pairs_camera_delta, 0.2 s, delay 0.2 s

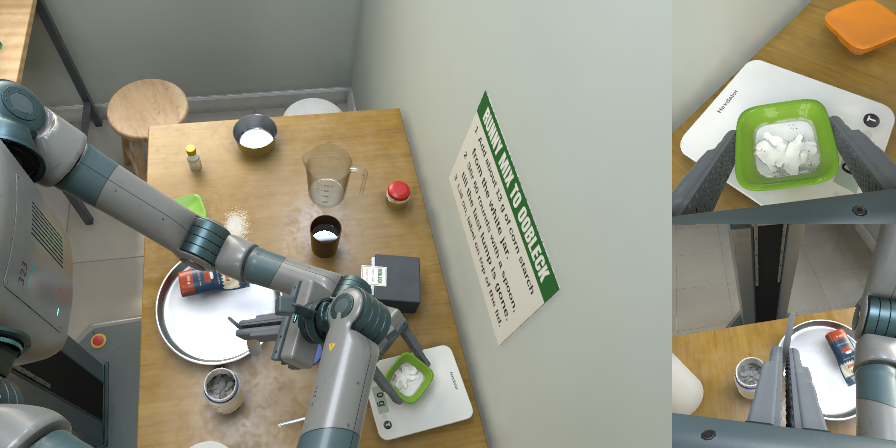R -154 183 923, -72 20 66, 22 -84 49, 5. L 164 345 1187, 52 76 39, -64 65 -42, 95. Base. Camera 1237, 6 -50 -87

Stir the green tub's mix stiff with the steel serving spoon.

R: position x=+0 y=+0 z=+0 grip=-5 | L: position x=-6 y=-17 z=-26 rotation rx=+0.0 ry=+0.1 rz=+0.2 grip=-4 | base forward=+0 left=+0 turn_left=+0.0
